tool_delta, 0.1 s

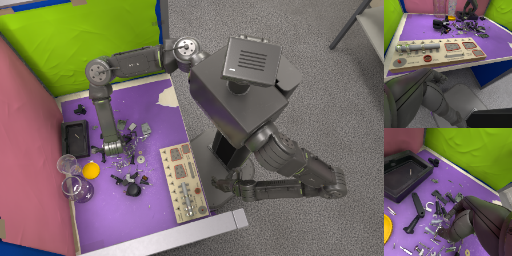R -297 1328 413, -11 97 -23, -9 23 97, 12, tips 13 22 105, 12 55 105, 5 37 57, -8 34 51, -18 34 46. L 191 1344 303, 8 73 68, 88 -38 30, 81, tips 13 10 103, 18 -89 104, 3 -90 105, -11 -90 102, -24 -88 86. Base. Camera 1385, 4 93 36, 100 -4 0

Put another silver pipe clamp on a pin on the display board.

R438456490513477533488t500505499i501495499m500500501r500500500l500500500 L500500500500500500500 B500500500
